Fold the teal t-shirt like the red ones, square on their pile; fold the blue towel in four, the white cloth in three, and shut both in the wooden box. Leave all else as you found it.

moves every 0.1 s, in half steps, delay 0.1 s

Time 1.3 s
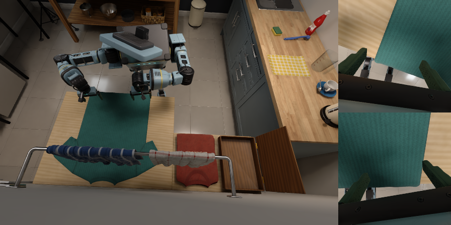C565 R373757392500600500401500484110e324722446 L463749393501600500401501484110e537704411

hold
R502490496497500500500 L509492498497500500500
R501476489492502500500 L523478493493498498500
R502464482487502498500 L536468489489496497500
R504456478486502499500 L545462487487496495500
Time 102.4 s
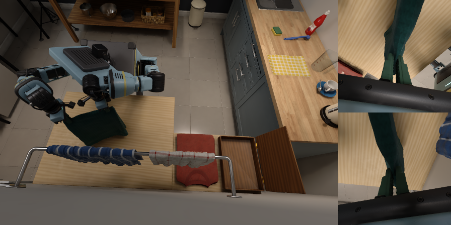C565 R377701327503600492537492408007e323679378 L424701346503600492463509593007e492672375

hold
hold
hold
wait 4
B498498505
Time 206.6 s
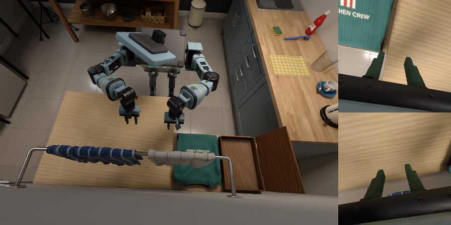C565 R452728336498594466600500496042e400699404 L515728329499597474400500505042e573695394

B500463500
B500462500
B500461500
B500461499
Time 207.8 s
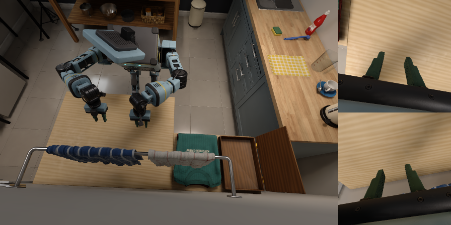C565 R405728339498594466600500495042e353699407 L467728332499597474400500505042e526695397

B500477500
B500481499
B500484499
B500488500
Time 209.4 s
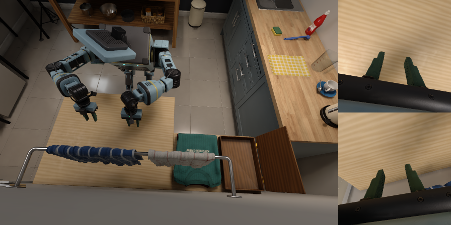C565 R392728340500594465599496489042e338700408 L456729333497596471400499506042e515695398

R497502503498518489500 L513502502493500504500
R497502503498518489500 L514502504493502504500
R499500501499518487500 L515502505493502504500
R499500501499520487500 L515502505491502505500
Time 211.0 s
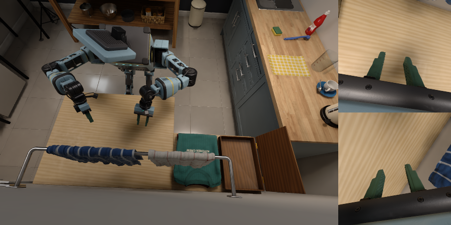C565 R389729340514587453561456434042e327706412 L469731335481581445402487514039e542702407

R494502497497528481497 L507502499488506505500
R494502497498528483500 L506504497488506505500
R494504497497528481500 L507504496487506504500
R493504498497528481500e485502511 L507504496487506504500
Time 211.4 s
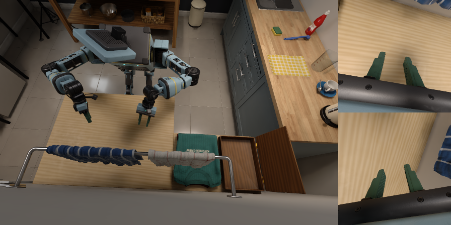C565 R388730340515584448539447425039e324708414 L470731335476576439403484519039e547704410

R493504498497528481500 L507502496488506505500
R493502498498526480500 L506502495488506505500
R493502495498524477500 L507504493487506504500
R494504497500518473500 L506506492487506504500
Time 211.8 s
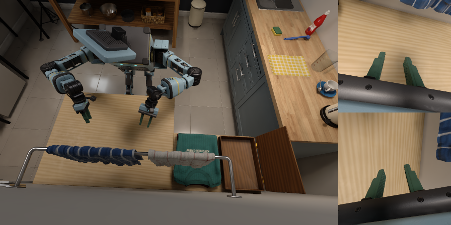C565 R387730340516581443515441420039e321709416 L472732334470569434405483525039e551708413

R497504497500514473500 L506504495488506505500
R497502497499508482500 L503502497
L503500497497502500500
hold
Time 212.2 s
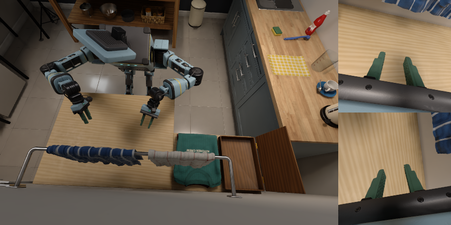C565 R386731339523578442499440420039e317713418 L473733333466564431406483529039e554711415

hold
R497500497499504487500 L503502497494502503500
R496502496500510473500 L505504493490504504500
R496506493500512467500 L505504490488506505500
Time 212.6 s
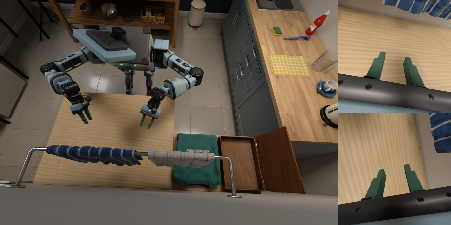C565 R386731339527576441493440420039e316714418 L473733332465561429407483531039e555711415

R496504490500512467500 L505504490487506504500
R493504490500512467500 L506504489487506504500
R493504490500512467500 L506504489488506505500
R494504487499512469500e484522515 L508504488488506505500
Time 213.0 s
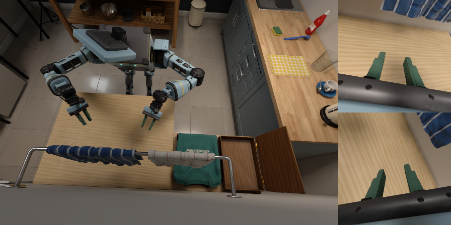C565 R385732337539568438471445422039e312720421 L474734330460553426409483537039e557715417

R494506487500512470500e484518518 L508504488487506504500e511508509
R494506487500512470500 L505504487487506504500
R495502486500510470500 L504502486488506505500
R492510485502510469500 L505510485490506504500
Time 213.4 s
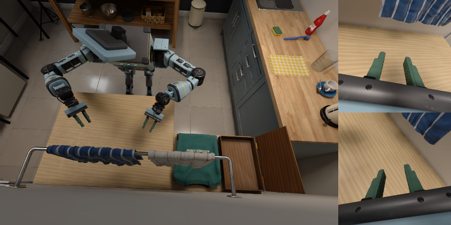C565 R383733334547558434453453425039e309724424 L475734328455545423411484543039e560717419

R491504484500512470500 L505504485488506505500
R491504484499512472500 L505504487487506504500
R492504483499510472500 L505504487489504502500
R492506483500510473500 L504504486490504504500
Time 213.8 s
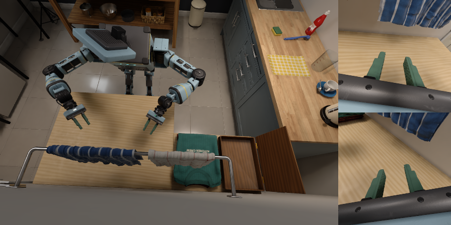C565 R382734330553547429438465430039e307729427 L476736324450537422414485548039e561720420

R491506484500510473500 L504504486490506504500
R491504484500510473500 L504504486490506504500
R492504485500510476500 L504504486490504504500
R494506484500510476500e497514506 L504504486490504504500
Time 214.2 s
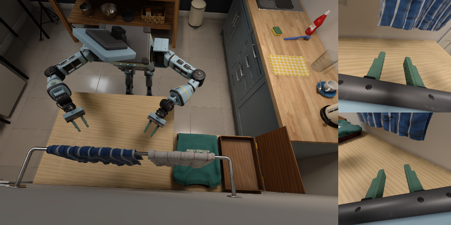C565 R380736327556536425427479435039e306734429 L477736321446530421416486552039e561723420

R492506483500510476500 L504504486491504502500
R491506484500508479500 L504504486491504502500
R492504485500508479500 L501502486491504502500
R492504485501508480500 L502504487493504504500
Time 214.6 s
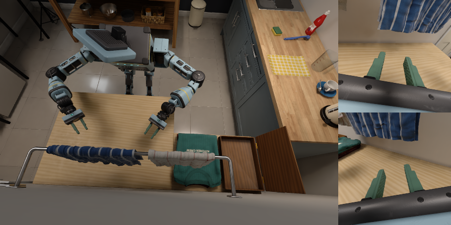C565 R378737323556526421420492440039e306738429 L478737318443523421418488556039e561725420

R492504485501506480500 L501504489493504504500
R492504488499506482500 L502504487494504503500
R493504490499506484500 L501502489493504501500
R492504488499506484500 L501500489493502501500
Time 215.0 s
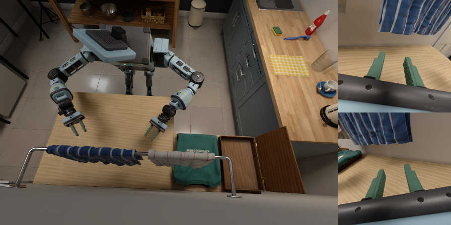C565 R377738321555519419417502444039e307741430 L478738316440518422420489559039e560727419

R493504490501506486500 L502504490494502503500
R496504493500504492500
hold
hold
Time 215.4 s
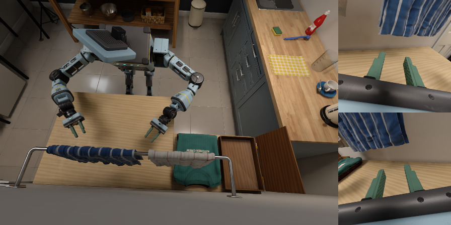C565 R375738319554514417416510447039e308744430 L478738314439514422421490560039e559728418

hold
R501498489497494500500 L499502490499506501500
R500496476494490500500 L505500479494510503500
R497492467492490500500 L510494472491512502500
R499494466493488501500 L511496474493512501500
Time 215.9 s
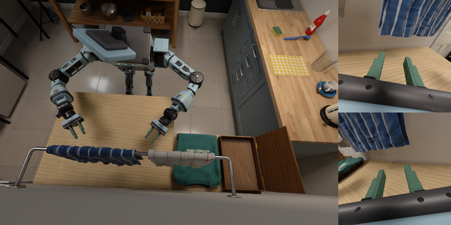C565 R375738316557512419418509444039e308742428 L478738312436512424423491563039e558723417

R497492464492486500497 L513496472493514501497e474462477
R498492459489484499500 L514500468491516502500e467482470
R497492455489482499500 L514502465490518501497
R498492456489482499500 L514496465489518502500
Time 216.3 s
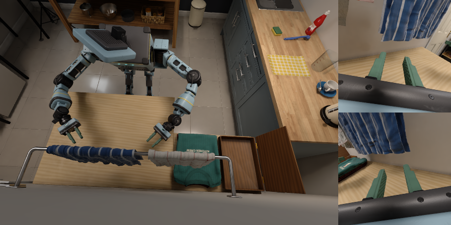C565 R375736310564508423423506437036e317749421 L481737307429508430429494570036e552714412

R499494460489484499500 L513498467490518501500
R499492466489486499500 L511500471491514502500
R498494474493490501497 L509500481494510503500
R499498487497496500500
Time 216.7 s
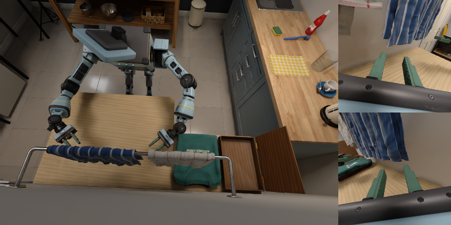C565 R375735301573501432432501427036e331750412 L484737299420502439439499580034e543716405

L501498499499502499500
R500500500500500500500
hold
hold
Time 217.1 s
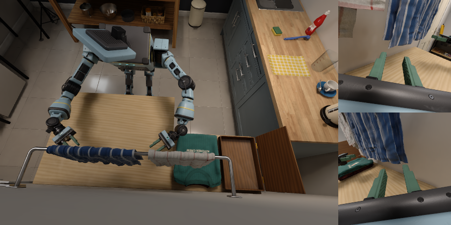C565 R375734298576500435435500424033e334748410 L485737297418500442442500582034e540717403

hold
hold
R504502496500502500500 L495498494500498500500
R510502491500504500500 L489498488500496500500
R516504488500506500500 L484498485500494500500
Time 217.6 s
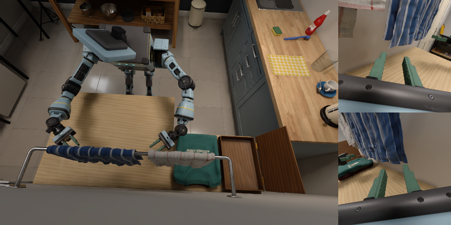C565 R375734298576500435435500424033e334748410 L485737297418500442442500582034e540717403

R516504488500508500500 L482498484500494500500
R518504487500508500500 L481496482500492500500
R519502483500508500500 L481496479499492501500
R519500480500508500500 L480498478500492503500
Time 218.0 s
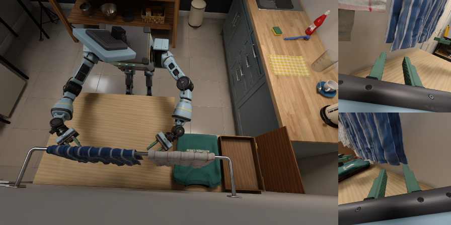C565 R378735296572500431431500428033e336749409 L481736294421500439439500579034e538717401

R519500480500508500500 L479500476501492501500
R519502480 L477498478500494500500
R521502478 L476500479
R518500478 L477502478
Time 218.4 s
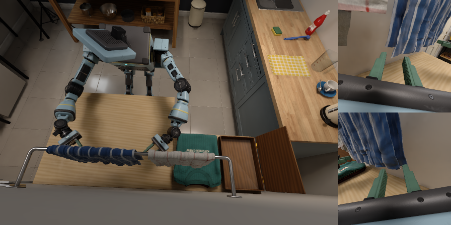C565 R383735291569500427427500431033e340748406 L476735289425499434434500575034e533719399

R519498480 L478502479
R516500482 L480500481
R515500484 L482498484
R513500485 L484500485
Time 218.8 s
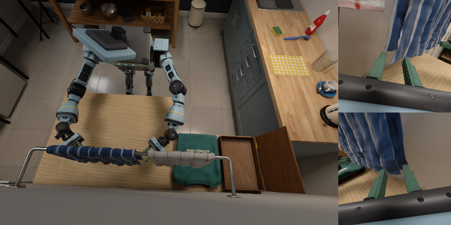C565 R387735286569500427427500431033e347745403 L471736284425499434434500575034e525721395

R513500488 L486500488
hold
hold
L500500500
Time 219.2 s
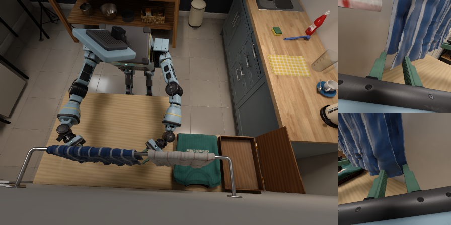C565 R389735284569500427427500431033e352741401 L468735282425499434434500575034e520722394

hold
hold
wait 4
R500500500501500501491 L499500501500500500490
R501500501
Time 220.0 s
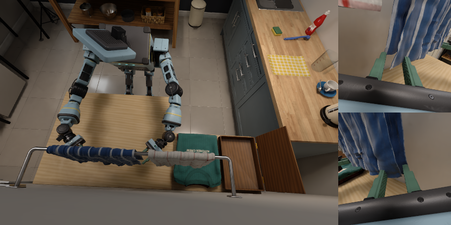C565 R389735284568500427427500432033e352741401 L468735282425499434434500575034e520722394

R504500504500500500490 L497500503500500500485
R507502505500500500490 L495500507
R507500505500500500490 L494498508500500500484
R507498507500500500493 L494498508
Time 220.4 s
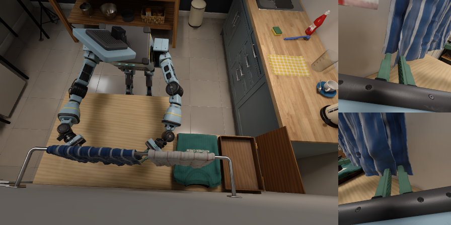C565 R390735285568500427427500432014e351743401 L468736283425499434434500575016e521722394

R507500507500500500495 L494500505
hold
L499500501
hold
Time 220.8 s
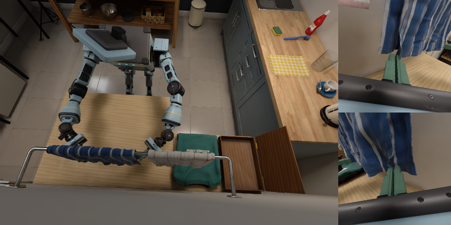C565 R391735286568500427427500432002e349744402 L467735284425499434434500575002e523721395

hold
hold
hold
hold
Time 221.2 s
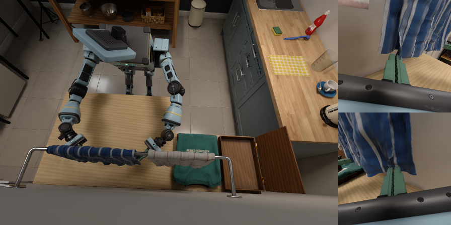C565 R391735286568500427427500432002e349744402 L466735284425499434434500575002e523721395

hold
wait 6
R498500510501502499500 L501502510501496499500
R499500523503504500500e452520519 L503500521504494499500
R500498533503506500500 L504496531504494499500e551482521
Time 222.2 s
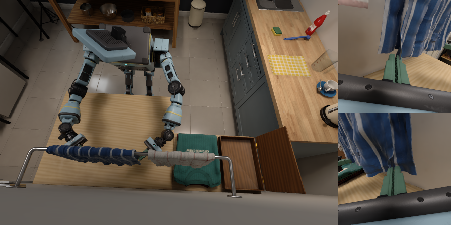C565 R391735286568500427427500432002e348745403 L466736284426500433433500574002e525720395

R500496535504508499500 L503494536504492499500e550480522
R500498538504508499500 L504496537504490499500e553490525
R499498541506508500500 L502496538506492500500
R502496541506508500500 L502498538507492499500
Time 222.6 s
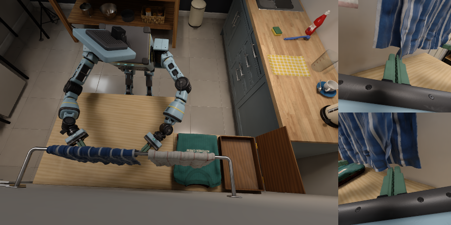C565 R391735294564503423423502436002e335748409 L467735292430503428428498570002e536717400

R502492538506508500500 L504494537507490499500
R504498537506506500500e452448522 L504496534506490497500
R501500531507504499500e469474517 L503498527506494497500
R502500526507506499500e482502513 L502496523506494500500
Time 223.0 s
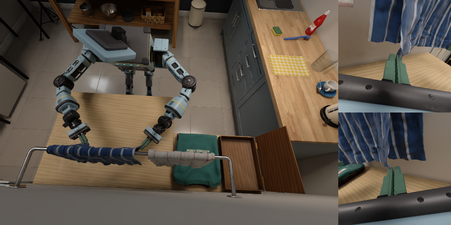C565 R391734302559506419419504441002e322738414 L468734300435507424424495564002e546722406

R500498524507506499500 L499496523506494500500
R499496525508508500500 L503496524507494499500
R500490535510510502500 L503490536509490498500
R499486547513514502500 L505486547513486496500
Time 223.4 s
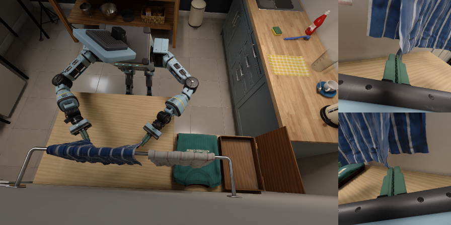C565 R391734308555510417417507445002e319741417 L468733305439511422421493561002e550729409

R499482550514516501500 L508482547514486498500
R499480547514514501500 L505478544514488498500
R499478541514508501500 L502478538514492498500
R498474537516500499500 L500474535514500501500
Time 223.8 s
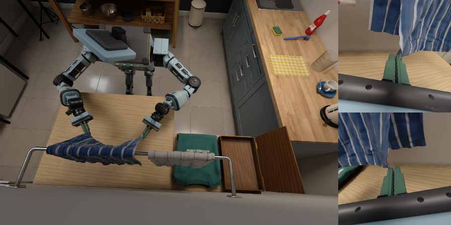C565 R391730318546519413411511455002e317745420 L469730315447520418415489552002e554732413

R501470534514496498500 L500468533514504501500
R503464533513496499500e487464504 L501464531514504501500
R503460530513496499500e490460501 L501462528513504502500
R499458525513496499500 L502460526513504502500
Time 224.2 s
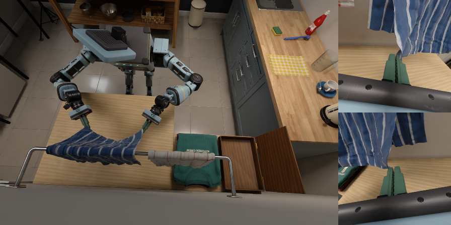C565 R391724326547528416412517456002e314739420 L470723322446529421416483551002e556726415

R499458523511496498500 L500458521511504501500
R499456520511496498500 L501456518511502501500
R501458516511498498500 L501458516510502502500
R502460511510498499500 L502460511508502500500
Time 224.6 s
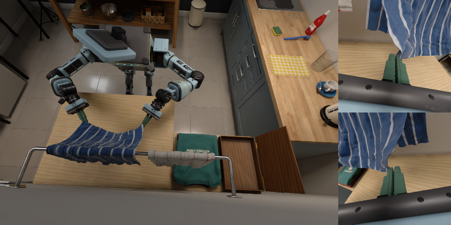C565 R391714331550534420413522456002e313731420 L470714327444535425417478552002e557720416

R501464510507498499500 L501464507508502500500
R498470507507498499500 L500470506507502502500
R498482504 L500482503
hold
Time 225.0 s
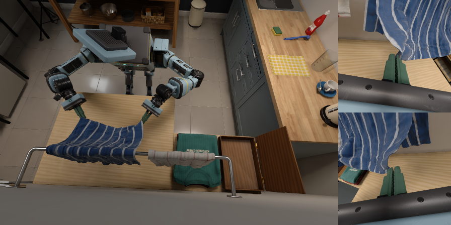C565 R391707333551538423414525456002e315726419 L470707329443539428418475552002e556716415

hold
L500500500
hold
L500500500501500499500
hold
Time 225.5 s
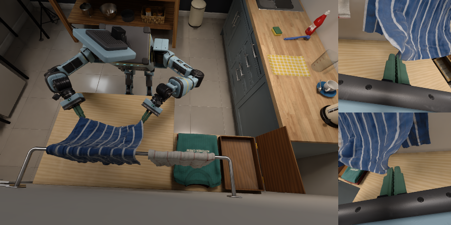C565 R391706333551539423414526456002e315726418 L470706329442539428418474552002e556716415

L500500500500500500500
R501494501 L501496501
R500484506 L503486506
R498476510501498499500 L501476510501502501500
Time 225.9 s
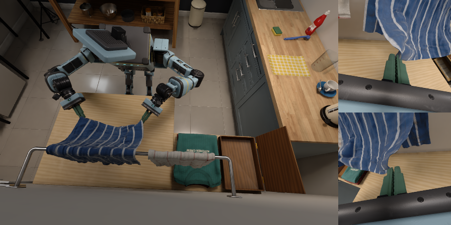C565 R391705333551539424414526456002e315726418 L470705329442540428418475552002e556716415

R498472513e500492500 L501470513e500482503
R498468513501498499500e500478500 L501468513503502500500e500478503
R499466514503498500500 L502466514503502500500
R499462517504498499500 L501464516504502502500
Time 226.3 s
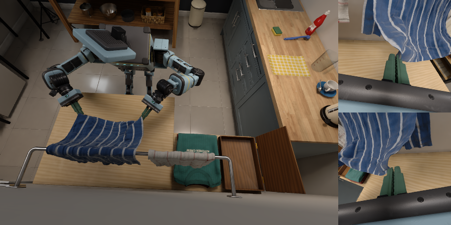C565 R391699336552540425415527455002e315723418 L471699332441541430419474552002e556713416

R499462517 L502460517503502503500
R499460517501498499500 L502458517503502503500
R499458520501496499500 L502456520503502500500
R500456521503496497500 L500456521503504500500
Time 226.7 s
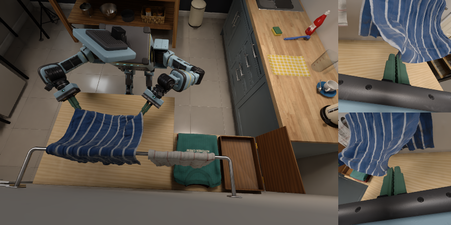C565 R391690340554541426416529454002e316718418 L471690336440541432420471553002e555709416

R499454523504498499500 L502454523504504502500
R499452523504498499500 L502454523
R500450524 L503450524503502503500
R499450525501498499500 L500450524503502503500e494470505
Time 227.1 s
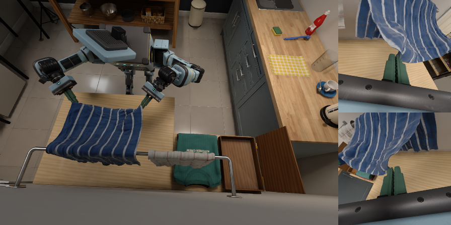C565 R390680344556542429417531453002e317712418 L472680341438542434422470554002e554705416

R499450525501498499500 L502450526501504501500
R499450525500498497500 L503448527
R500448527499498499500e504468507 L503448524499502501500
R501448528497498500500e504462510 L502446526
